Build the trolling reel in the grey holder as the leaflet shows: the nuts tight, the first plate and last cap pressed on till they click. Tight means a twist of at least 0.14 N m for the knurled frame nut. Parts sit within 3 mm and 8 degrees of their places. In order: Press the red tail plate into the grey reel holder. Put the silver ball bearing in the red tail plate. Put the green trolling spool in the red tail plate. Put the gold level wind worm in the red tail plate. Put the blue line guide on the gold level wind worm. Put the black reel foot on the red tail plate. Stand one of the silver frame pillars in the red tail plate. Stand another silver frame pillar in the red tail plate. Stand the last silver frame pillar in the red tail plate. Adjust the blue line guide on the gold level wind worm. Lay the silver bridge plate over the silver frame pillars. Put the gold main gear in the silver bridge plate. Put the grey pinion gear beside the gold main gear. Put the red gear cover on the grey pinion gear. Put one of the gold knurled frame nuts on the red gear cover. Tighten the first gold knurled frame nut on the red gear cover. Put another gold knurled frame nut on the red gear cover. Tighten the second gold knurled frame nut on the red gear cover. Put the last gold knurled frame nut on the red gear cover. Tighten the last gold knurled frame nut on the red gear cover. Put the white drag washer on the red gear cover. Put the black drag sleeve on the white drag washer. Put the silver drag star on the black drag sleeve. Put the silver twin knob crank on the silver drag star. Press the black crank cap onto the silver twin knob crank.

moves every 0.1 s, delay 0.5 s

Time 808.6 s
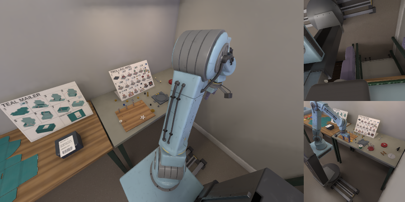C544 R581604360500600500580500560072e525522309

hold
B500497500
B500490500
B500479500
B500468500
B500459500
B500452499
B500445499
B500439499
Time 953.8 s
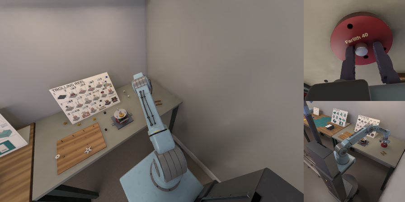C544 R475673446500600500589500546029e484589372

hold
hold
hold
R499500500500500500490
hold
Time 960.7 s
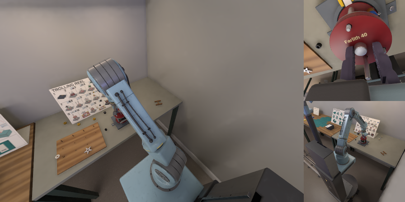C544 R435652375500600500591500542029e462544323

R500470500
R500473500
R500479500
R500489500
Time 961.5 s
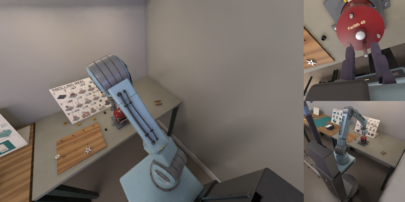C544 R435639374499600500591500542026e467538318

hold
B500501500
B500506500
B500516500
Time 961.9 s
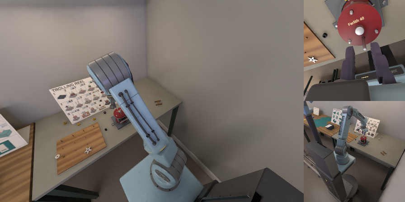C544 R435636374500600500591500542026e468538317

B500528500
B500538499
B500546499
B500554499
B499561500
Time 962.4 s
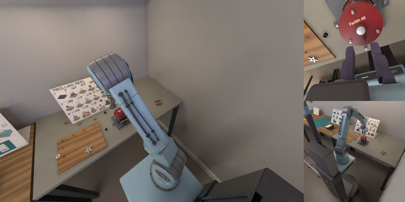C544 R435637374499600500591501542026e467538317

B499563500
B500564499
B500563499
B499560499
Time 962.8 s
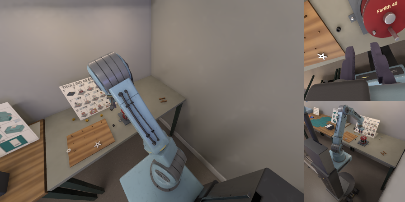C544 R435637374499600500591501542026e467538317

B499556500
B499548500
B500540499
B500529499
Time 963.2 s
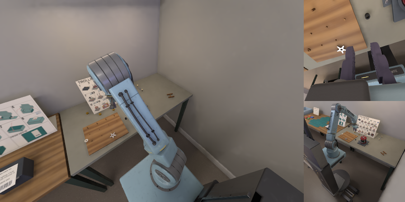C544 R435637374500600500591500542026e468538317

B499519500
hold
hold
hold
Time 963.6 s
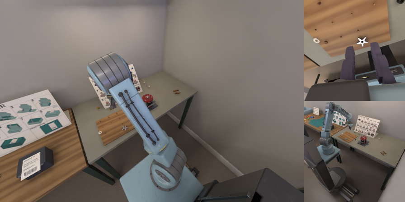C544 R435636375500600500591500542026e468538318

hold
hold
hold
hold
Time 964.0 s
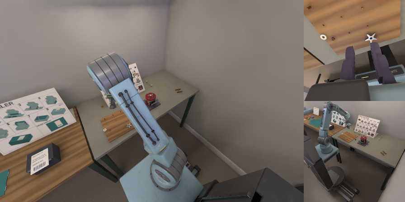C544 R435637374500600500591500542026e468538317

R500500510500497500500
R500500522500493500500
R500501534500488500500
R501503541500483500505
R501507542500481500500
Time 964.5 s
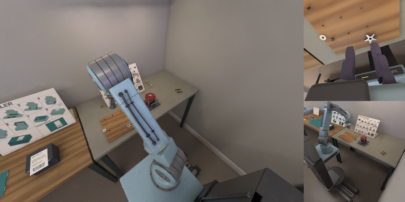C544 R435637374500600500591500542026e468538317

R501511540500479500500
R501516538501478500500
R502521537501478500500
R502526533500478500500
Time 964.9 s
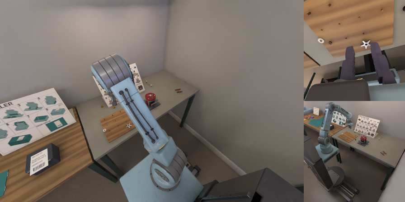C544 R435637385500600500584500554026e467543327

R502530530500478500500
R502535526501478501500
R501537521501479501500
R501538515501482500500
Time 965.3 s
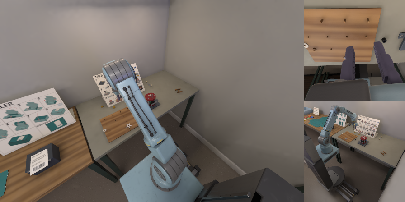C544 R436642403501600500563500578031e468553341

R501537510500486500500
R501527505500490500500
R501519502501494500500
R500509500
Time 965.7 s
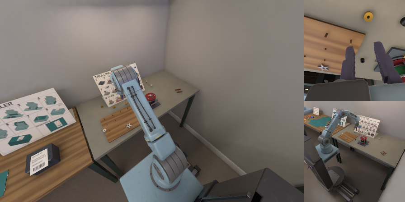C544 R437656415501600500534500594031e469566353

R500503499
hold
hold
R499504500
